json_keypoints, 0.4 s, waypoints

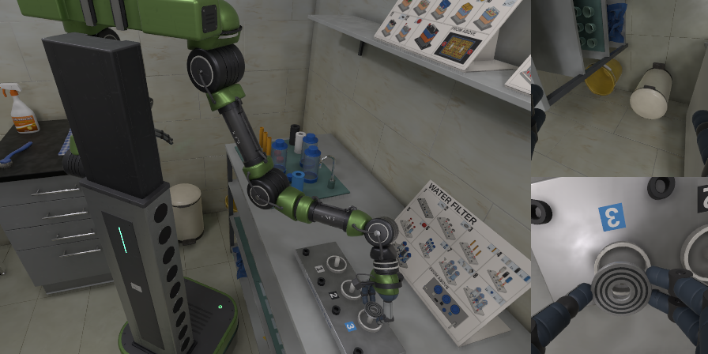R -73 -786 94, 0 0 -100, 82 57 0, 45, tips 0 -31 145, 12 31 146, -12 31 146. L 300 254 157, 41 -17 -90, -51 78 -37, 126, tips 0 75 145, 12 -74 147, -12 -74 147. Base. Camera -696 -703 883, 77 32 -56, 40 -91 4
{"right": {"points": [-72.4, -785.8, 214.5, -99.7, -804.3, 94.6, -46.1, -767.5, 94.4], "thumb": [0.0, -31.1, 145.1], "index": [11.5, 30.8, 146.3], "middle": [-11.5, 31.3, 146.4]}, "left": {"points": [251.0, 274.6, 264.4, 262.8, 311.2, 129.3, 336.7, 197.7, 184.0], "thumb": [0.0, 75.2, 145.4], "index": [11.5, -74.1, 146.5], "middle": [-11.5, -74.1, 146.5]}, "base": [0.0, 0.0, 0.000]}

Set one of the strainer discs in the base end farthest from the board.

{"right": {"points": [-70.6, -784.9, 192.5, -92.0, -799.5, 72.6, -50.2, -770.7, 72.4], "thumb": [0.0, -21.1, 142.3], "index": [11.5, 23.1, 144.6], "middle": [-11.5, 22.3, 144.5]}, "left": {"points": [251.1, 275.2, 263.8, 263.0, 310.8, 128.4, 338.1, 198.7, 184.3]}}
